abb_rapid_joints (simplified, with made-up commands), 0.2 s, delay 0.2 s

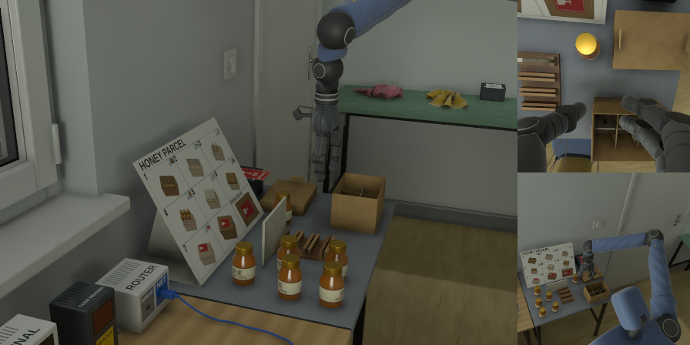R joints 108 24 -121 99 -67 12 -112, 782 -112 158, -1 -5 -100, 8 -100 5, 48, tips 0 -36 176, 15 34 178, -15 34 178. Torso joints 726. Base. Camera 349 1289 661, 38 -86 -33, -91 -41 2
MoveAbsJ [107.6,23.8,-121.2,98.9,-66.9,11.5,-111.8], v10, fine, tool0;
g_MoveTo 48.0;
Set_thumb [0.0,-36.1,176.5];
Set_index [15.2,34.4,178.1];
Set_middle [-15.2,34.4,178.2];
Set_torso [725.8];
Set_base [0.0,0.0,0.0];

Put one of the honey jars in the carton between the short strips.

MoveAbsJ [104.0,16.5,-121.9,83.8,-66.1,15.0,-116.2], v400, fine, tool0;
g_MoveTo 47.9;
Set_thumb [0.0,-36.2,176.4];
Set_index [15.2,34.5,178.1];
Set_middle [-15.2,34.5,178.1];
